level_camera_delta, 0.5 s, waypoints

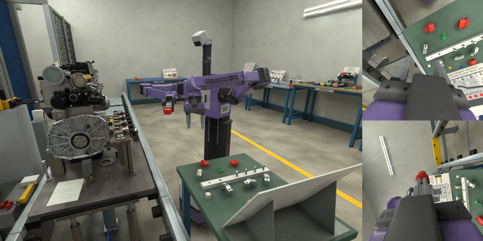R -76 256 1014, -5 13 -99, -2 99 13, 3. L 69 322 914, 4 100 -3, 96 -5 -28, 60. Base. Camera 587, -1 30 95, 100 2 0

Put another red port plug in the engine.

R362436575495547503497 L544614527504580499500 B500500500
